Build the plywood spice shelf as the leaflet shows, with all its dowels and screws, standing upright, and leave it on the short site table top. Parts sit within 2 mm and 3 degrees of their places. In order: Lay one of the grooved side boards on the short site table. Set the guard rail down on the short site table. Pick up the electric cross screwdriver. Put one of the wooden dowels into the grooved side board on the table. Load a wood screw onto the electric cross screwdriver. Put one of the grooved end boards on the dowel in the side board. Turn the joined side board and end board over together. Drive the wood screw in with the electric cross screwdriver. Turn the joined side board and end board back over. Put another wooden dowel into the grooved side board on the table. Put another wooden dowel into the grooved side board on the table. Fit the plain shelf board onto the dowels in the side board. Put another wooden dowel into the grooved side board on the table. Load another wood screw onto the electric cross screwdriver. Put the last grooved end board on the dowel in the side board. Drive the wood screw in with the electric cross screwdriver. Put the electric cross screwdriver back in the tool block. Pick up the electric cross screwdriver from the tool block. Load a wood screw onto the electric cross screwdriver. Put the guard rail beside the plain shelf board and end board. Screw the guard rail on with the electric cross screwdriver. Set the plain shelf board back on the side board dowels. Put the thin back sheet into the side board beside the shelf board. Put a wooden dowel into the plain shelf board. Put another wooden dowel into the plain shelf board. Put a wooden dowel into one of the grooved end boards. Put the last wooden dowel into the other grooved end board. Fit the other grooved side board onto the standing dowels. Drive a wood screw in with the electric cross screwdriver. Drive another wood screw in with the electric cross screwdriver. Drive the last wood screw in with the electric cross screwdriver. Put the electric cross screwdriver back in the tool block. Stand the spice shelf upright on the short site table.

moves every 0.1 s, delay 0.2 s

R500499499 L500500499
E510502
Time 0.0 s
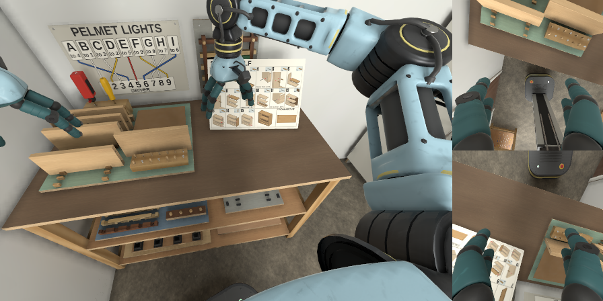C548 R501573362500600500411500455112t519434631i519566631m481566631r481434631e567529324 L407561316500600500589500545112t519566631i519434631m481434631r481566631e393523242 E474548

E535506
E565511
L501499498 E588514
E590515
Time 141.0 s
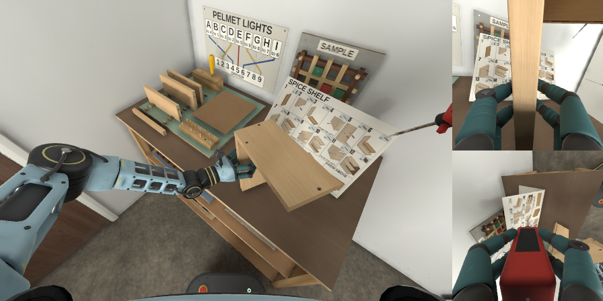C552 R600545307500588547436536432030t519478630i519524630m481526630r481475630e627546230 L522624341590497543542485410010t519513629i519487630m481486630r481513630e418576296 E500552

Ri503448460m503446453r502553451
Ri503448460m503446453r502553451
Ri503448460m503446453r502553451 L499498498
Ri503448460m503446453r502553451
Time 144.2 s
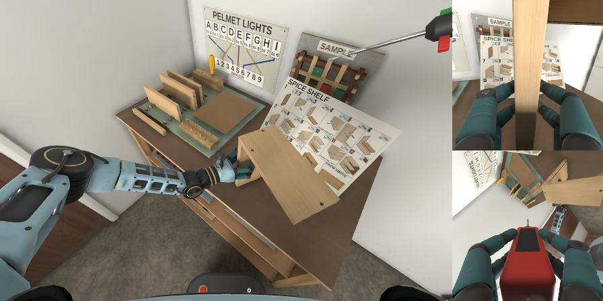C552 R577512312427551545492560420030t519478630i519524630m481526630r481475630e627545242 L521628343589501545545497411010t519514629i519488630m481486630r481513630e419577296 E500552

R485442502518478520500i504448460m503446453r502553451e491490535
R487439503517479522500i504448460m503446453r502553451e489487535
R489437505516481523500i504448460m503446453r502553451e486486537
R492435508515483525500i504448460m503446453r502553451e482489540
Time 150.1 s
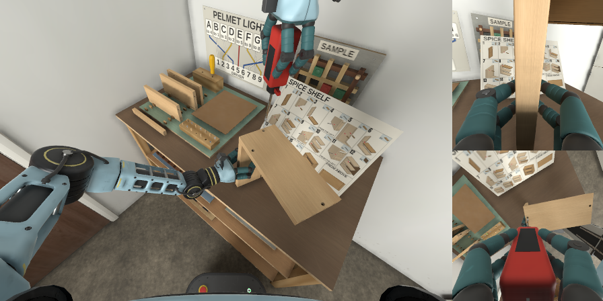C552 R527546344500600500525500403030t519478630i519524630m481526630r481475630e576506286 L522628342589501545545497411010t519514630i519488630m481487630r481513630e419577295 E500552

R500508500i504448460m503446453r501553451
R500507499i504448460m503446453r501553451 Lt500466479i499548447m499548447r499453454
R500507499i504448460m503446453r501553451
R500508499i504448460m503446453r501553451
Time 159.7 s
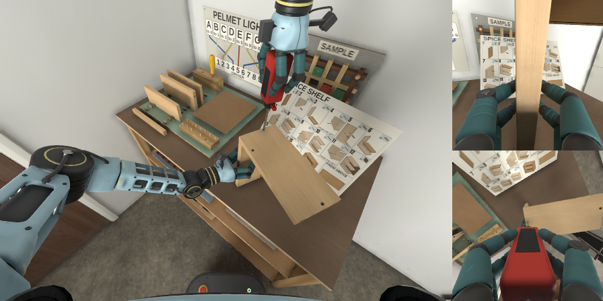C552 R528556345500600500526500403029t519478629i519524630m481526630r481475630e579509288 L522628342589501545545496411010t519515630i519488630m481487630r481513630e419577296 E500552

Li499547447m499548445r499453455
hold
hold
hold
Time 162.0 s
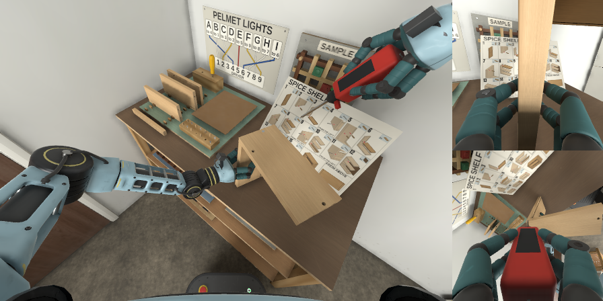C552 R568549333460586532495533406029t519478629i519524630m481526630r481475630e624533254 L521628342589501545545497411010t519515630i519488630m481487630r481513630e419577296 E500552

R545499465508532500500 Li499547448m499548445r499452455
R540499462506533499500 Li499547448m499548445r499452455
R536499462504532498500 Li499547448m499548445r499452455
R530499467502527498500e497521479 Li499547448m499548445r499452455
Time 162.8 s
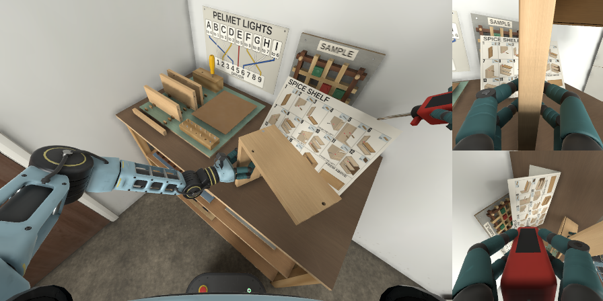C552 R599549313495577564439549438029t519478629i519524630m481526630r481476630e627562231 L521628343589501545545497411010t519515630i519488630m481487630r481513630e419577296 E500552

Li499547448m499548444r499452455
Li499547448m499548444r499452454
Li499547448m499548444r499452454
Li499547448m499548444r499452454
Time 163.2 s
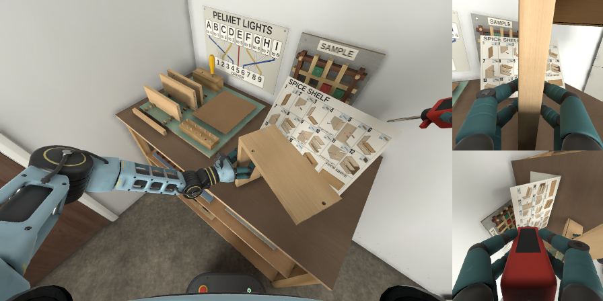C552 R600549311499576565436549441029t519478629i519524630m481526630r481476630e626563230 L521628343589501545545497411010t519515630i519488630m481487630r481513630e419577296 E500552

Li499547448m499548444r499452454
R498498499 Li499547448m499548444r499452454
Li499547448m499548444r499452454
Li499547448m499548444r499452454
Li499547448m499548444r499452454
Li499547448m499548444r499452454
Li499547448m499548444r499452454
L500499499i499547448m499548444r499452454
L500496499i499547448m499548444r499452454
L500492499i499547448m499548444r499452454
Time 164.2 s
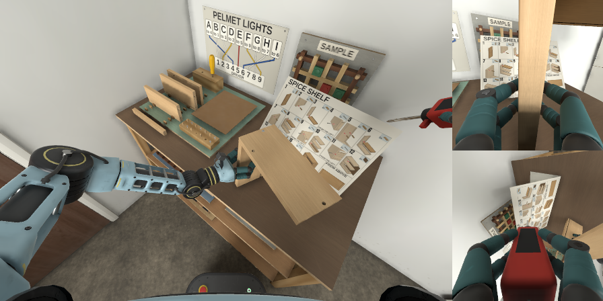C552 R600549311500576564436549441029t519478629i519524630m481526630r481476630e627563231 L521628343589501545545497411010t519515630i519488630m481487630r481513630e419577296 E500552

L500487499i499547448m499548444r499452454
L499485498497499498500t501466479i499547448m499548444r499452454
L499490496493498496500t501465479i499546449m499547445r499452454
L501495494488497494500i499546450m499547445r499452454
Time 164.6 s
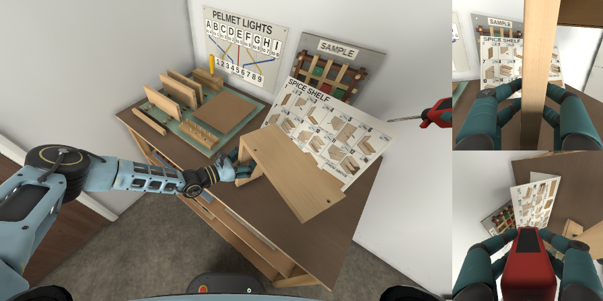C552 R600549311499577564436549441029t519478629i519524630m481526630r481476630e626562230 L521626342589502545545496411010t519515630i519489630m481487630r481514630e417576295 E500552

L502498493483495491500i499546449m499547445r499452453
L503498491478494488500i499546449m499547445r499452453e500508496
L504499489473492485500i499546449m499547445r499452453e500510495
L505500487470491482500i499546449m499547445r499452453e501513494
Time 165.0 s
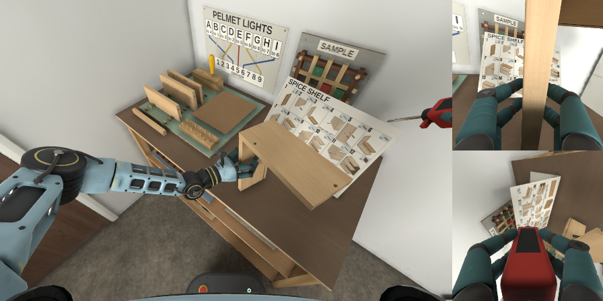C552 R600549311500576564436549441029t519478629i519524630m481526630r481476630e626562230 L522624341588502548548485413010t519515630i519489630m481488630r481514630e416577295 E500552

L505501486468491480500i499546449m499547445r499452453
L505502486469491479500i499546449m499547445r499452453
L504504487469492478500i499546450m499547446r499452454
L505505487470492478500i499546449m499547446r499451453
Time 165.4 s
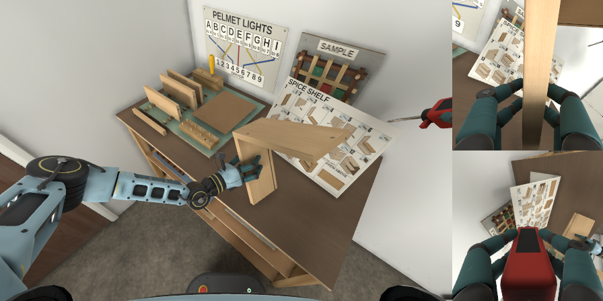C552 R600549311500576564436549441029t519478629i519524630m481526630r481476630e626563230 L524625337582503557548444433010t519515630i519489630m481488629r481514630e416581293 E500552

L505506487470493477500i499546449m499547446r499451453
L505505486471494477500i499546450m499547447r499451453
L505504486471495476500i499546450m499546447r499451453
L505502486472496476500i499547449m499546447r499451452e504513491
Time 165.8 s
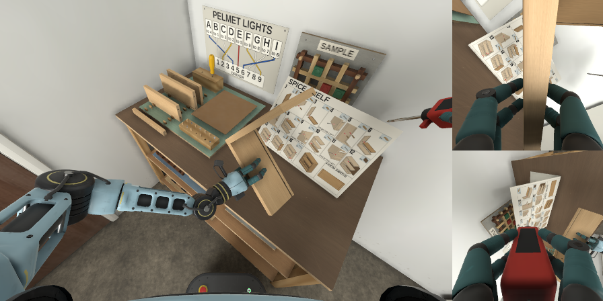C552 R600549311500576564436549441029t519478629i519524630m481526630r481476630e626562230 L526628334577504563534413464010t519515630i519489630m481488629r481515631e417588289 E500552

L505501487472497476500i499547449m499546447r499451452
L504500487473498476500i499547449m499546448r499451452
L504500487473499476500i499547449m499546448r499450452
L504499487474500476500i499547449m499546449r499450452
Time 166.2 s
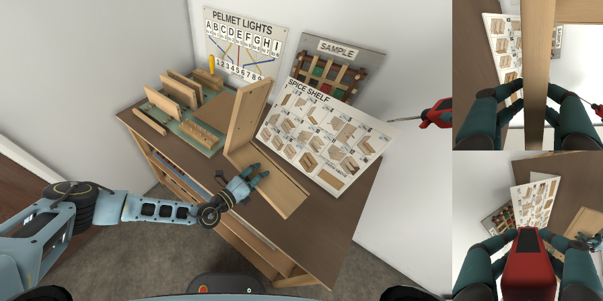C552 R600549311500576564436549441029t519478629i519524630m481526630r481476630e626563230 L528629330575504565507400498010t519515630i519488630m481489629r481515631e418593285 E500552

L505499487474502477500i499547449m499546449r499450452
L505499487474503477500i499547449m499546449r499450452
L504499488474504477500i499547449m499546449r499450451e500505495
L504498488473504477500i499547449m499546449r499450451e499504496
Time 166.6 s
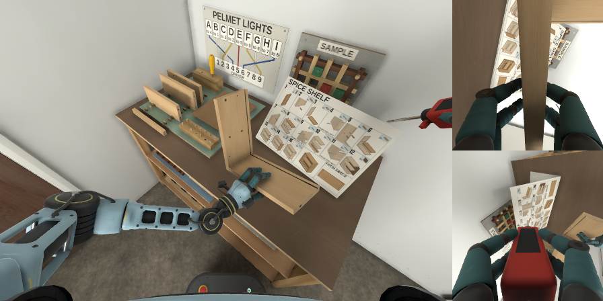C552 R600549311500576564436549441029t519478629i519524630m481526630r481476630e626563230 L530630326577504564478408531010t520514630i519488630m481489629r481515631e418597282 E500552

L504498488472505478500i499547449m499546449r499450451e499503497
L504497487472506478500i499547449m499546449r499450451e499503496
L504497488472507479500i499547449m499546449r499450451e499501497
L504497488472507480500i499547449m499545450r499450451e499500499
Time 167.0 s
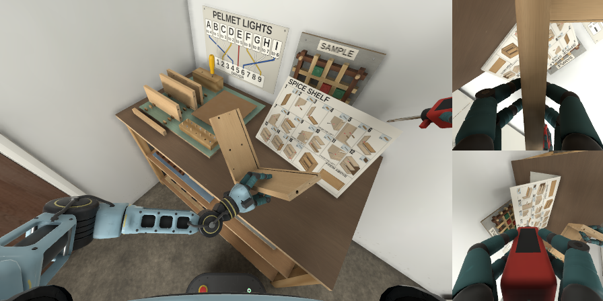C552 R600549311500576564436549441029t519478629i519524630m481526630r481476630e626562230 L532630322581502559457434561010t520514630i519488630m481489629r481516631e418599279 E500552

L504499488471508480500i499547449m499545450r499450451e500499501
L503499489473508482500i499547449m499545450r499450451
L503499490476507485500i499547449m499545450r499450451
L502499493481506488500i499547449m499545450r499450450
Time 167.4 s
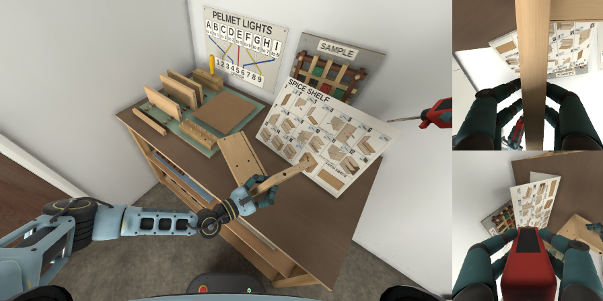C552 R600549311500576564436549441029t519478629i519524630m481526630r481476630e626563230 L534630318585501552451467581010t520514630i519488630m481489629r481516631e417599279 E500552

L501501494485504491500i499547449m499545450r499450450
L500501496491503494500i499547449m499545451r499450450
L500501496
Li499547450m499545451r499450449
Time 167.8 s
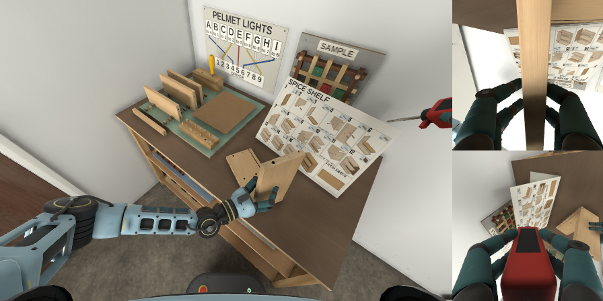C552 R600549311500576564436549441029t519478629i519524630m481526630r481476630e626563230 L535630315589499545455501589010t520515630i519488630m481489629r481516631e417599279 E500552

hold
hold
L499498499
L500498498501497500500
L501499497502491501500
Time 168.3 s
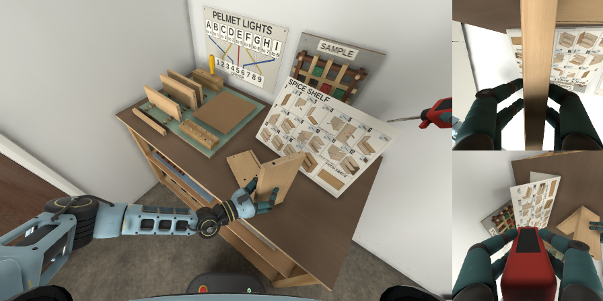C552 R600549311500576564436549441029t519478629i519524630m481526630r481476630e626563230 L535631315589499545455502589010t520515631i519489629m481489629r481516631e417599280 E500552

L501502496503488501500
L500505496t500465478i499546451m499545452r499450450
L499506497
L499505499
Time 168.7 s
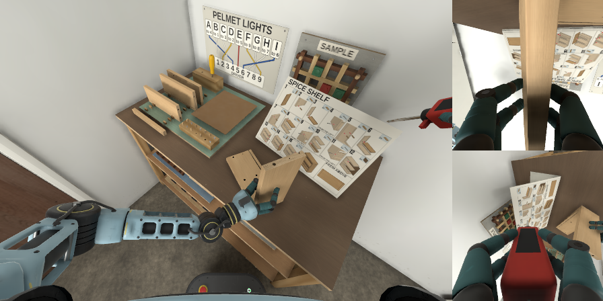C552 R600549311500576564436549441029t519478629i519524630m481526630r481476630e626563230 L536631315587500550450501587010t520515631i519489629m481489628r481516631e419602277 E500552

L499504500t499465477i499546451m499545452r499450448
hold
L498501499
Lt500464477i499546452m499545452r499450448
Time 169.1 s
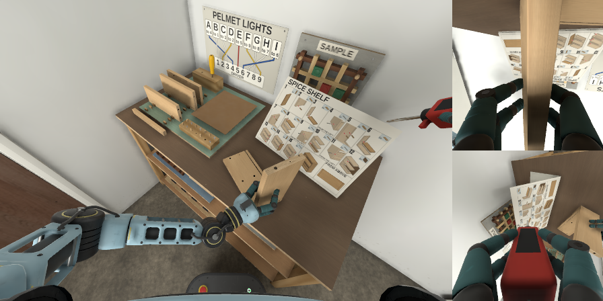C552 R600549311500576564436549441029t519478629i519524630m481526630r481476630e626563230 L536633315584499554446499584010t519515631i519489629m481489628r481516631e420604275 E500552

hold
Li499546452m499545453r499450448
L498500499
hold
L498500499499500499500t500480491i499530481m499529481r499467480
Lt499500500i500501500m500501500r500501500
Lt500502500i500498500m500498500r500502500
Lt500504500i500496500m500496500r500504500
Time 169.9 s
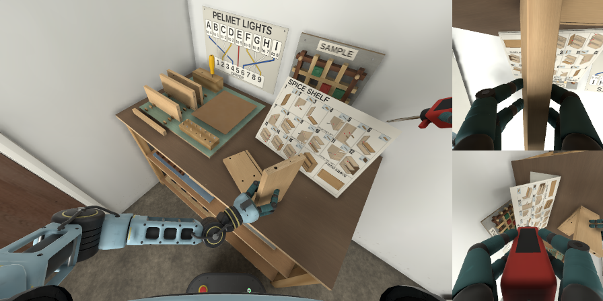C552 R600549311500576564436549441029t519478629i519524630m481526630r481476630e626563231 L536633315584499554446499584011t519515631i519489629m481489629r481516631e420604276 E500552

Lt500505499i500494500m500494500r500505499
Lt500505500i500492501m500492501r500505500
Lt500503500r500503500
hold
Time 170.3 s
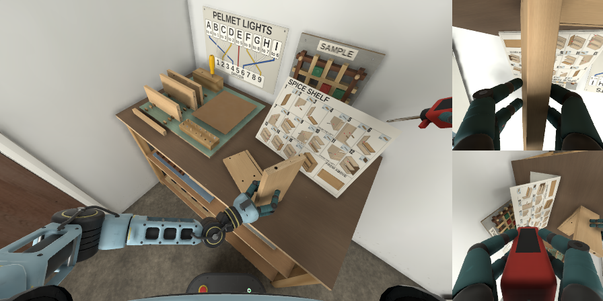C552 R600549311500576564436549441029t519478629i519524630m481526630r481476630e626562231 L536633315584499554446500584019t519520631i519484630m481484629r481520631e420604276 E500552

L496499497m500498501
L490499494
L482499490
L473500486
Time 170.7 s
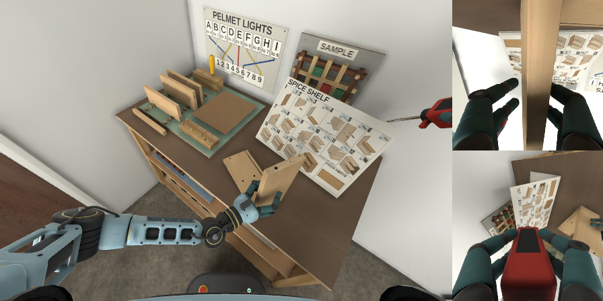C552 R600549311500576564436549441029t519478629i519524630m481526630r481476630e626563230 L536633315584499554446500584028t519523631i519478631m481478630r481522631e420604275 E500552

L468499482
L465499481
L468499482
L474500485
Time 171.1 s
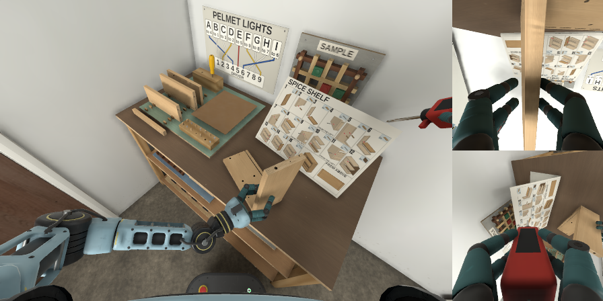C552 R600549311499576564436549441029t519478629i519524630m481526630r481476630e626563230 L528633311584500554446500584028t519523631i519478631m481478631r481522631e413602273 E500552

L482500490
hold
hold
hold
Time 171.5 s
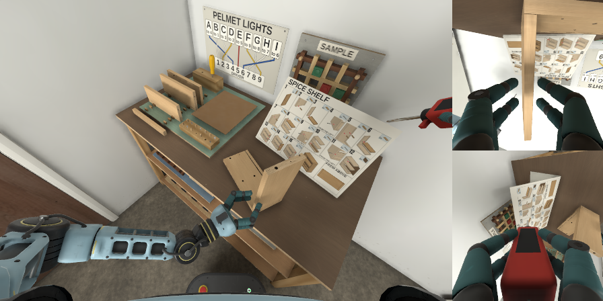C552 R600549311499576565436549441029t519478629i519524630m481526630r481476630e627563231 L519633306584500554446500584028t519523631i519478631m481478631r481522631e405599269 E500552

hold
L499499498
B502503496
B509513485
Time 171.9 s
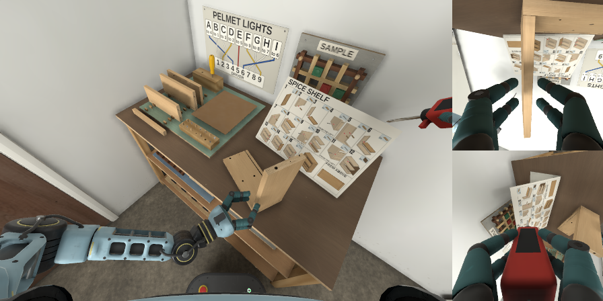C552 R600549311500576564436549441029t519478629i519524630m481526630r481476630e626563230 L518633305584499554446500584028t519523631i519478631m481478631r481522631e404599269 E500552

B519526470
B527537458
B531542451
B532543449
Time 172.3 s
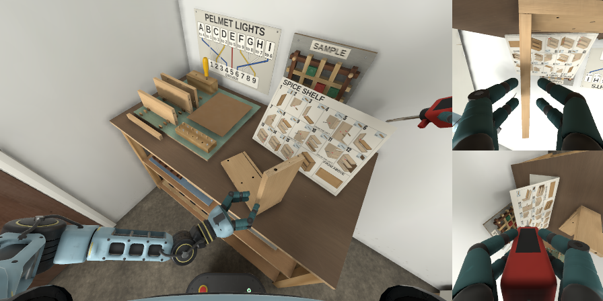C552 R599549311499576565436549441029t519478629i519524630m481526630r481476630e626562233 L517633306584499554446500584028t519523631i519478631m481478631r481522631e403599268 E500552

B529539454
B522530465
B513517480
hold
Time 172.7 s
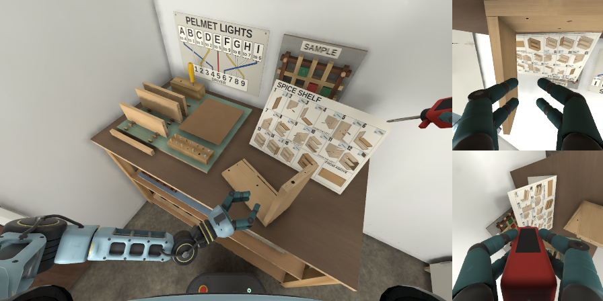C552 R600549311500577564436549441029t519478629i519524630m481526630r481476630e628563230 L519633305584499554446501584028t519523631i519478631m481478631r481522631e406599269 E500552

hold
hold
L499500500
hold
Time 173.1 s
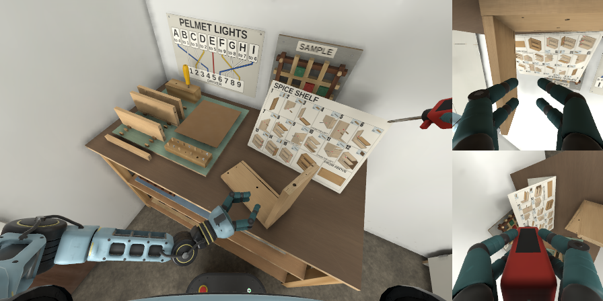C552 R600549311499576565436549441029t519478629i519524630m481526630r481476630e626563230 L518633305584499554446500584028t519523631i519478631m481478631r481522631e404599269 E500552

hold
hold
hold
hold
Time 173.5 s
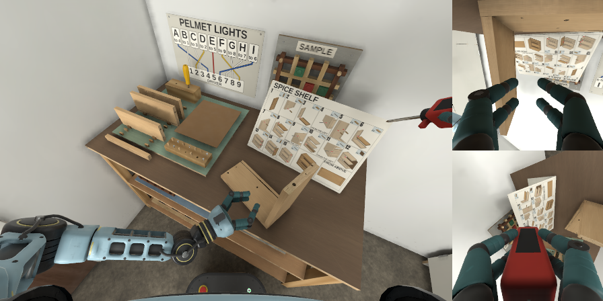C552 R600549311500577564436549441029t519478629i519524630m481526630r481476630e627562230 L518633305584499554446500584028t519523631i519478631m481478631r481522631e404599269 E500552

hold
hold
hold
L493500508499501503500t500495500i500504500m500504500r500496500
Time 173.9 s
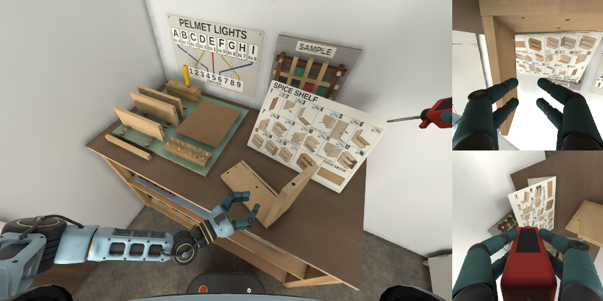C552 R600549311499576565436549441029t519478629i519524630m481526630r481476630e626563231 L518633305584499554446500584028t519523631i519478631m481478631r481522631e404599269 E500552

L487500518497502508500
L478500533494503513500m500504500r500496500
L471501543492504517500t500497500i500504500m500504500r500496500
L466501550491505520500t500492497i500511496m500512496r500488496e480462518
